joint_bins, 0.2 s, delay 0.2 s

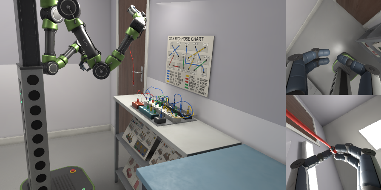R joints 21 20 127 81 -63 -85, 518 -170 1535, 6 79 62, -95 -14 27, 3, tips 0 -11 128, 12 11 130, -12 9 130. L joints 26 -14 141 27 -110 100, 359 344 1057, 11 33 -94, 48 -84 -24, 16, tips 0 17 130, 12 -16 131, -12 -16 130. Torso joints 743. Base. Camera -287 -1524 1334, 54 81 -24, 84 -55 3

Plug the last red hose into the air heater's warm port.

128 128 128 128 128 128 0 128 128 128 128 128 128 128 128 128 128 128 128 128 128 128 33 128 128 128 128 128 128 128 128 128 128 129 135 128
